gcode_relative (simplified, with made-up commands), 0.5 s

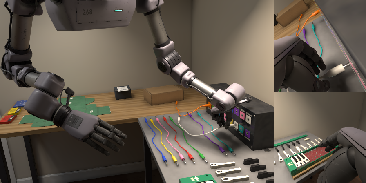R 257 -131 252, 10 66 -75, 97 8 21, 96, tips 15 -12 123, 26 105 124, 5 106 125, -16 106 122, -40 102 103. L 237 521 67, 4 8 -100, 91 -41 0, 20, tips 15 -29 124, 22 -65 125, 5 -65 125, -11 -40 66, -27 -37 59. Base. Camera 850 -471 596, -76 58 -29, 62 78 -6

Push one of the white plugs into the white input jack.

T2 G91 G1 X0.0 Y0.0 Z0.0 A-0.1 B0.0 C0.2 S7.6
T2 M100 (thumb) 0.2 -7.5 0.4
T2 M100 (index) 0.2 5.5 0.2
T2 M100 (middle) 0.0 7.8 -0.7
